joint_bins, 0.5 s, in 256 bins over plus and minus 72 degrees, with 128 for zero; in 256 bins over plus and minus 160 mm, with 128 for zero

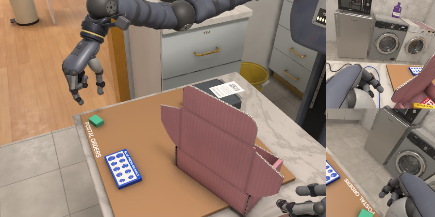R joints 65 31 -26 59 47 -77 7, 730 -336 107, 0 17 -98, 100 1 0, 27, tips 15 18 125, 15 76 125, 7 44 74, -10 40 66, -22 39 60. L joints 89 43 -92 60 138 -49 2, 692 184 150, -18 -72 -67, -97 23 1, 16, tips 15 -25 124, 15 -68 126, 7 -44 74, -10 -40 66, -21 -39 59. Torso joints 628. Base. Camera 1041 251 574, -54 -56 -63, -71 71 -2

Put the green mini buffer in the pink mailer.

124 128 128 128 128 132 127 65 128 130 128 128 127 128 128 128 128 128 128 128 128 128 128 128 128 128 128 128 128 128 42 128 128 128 128 128 128 128 128 128 128 128 128 128 128 128 128 128 128 128
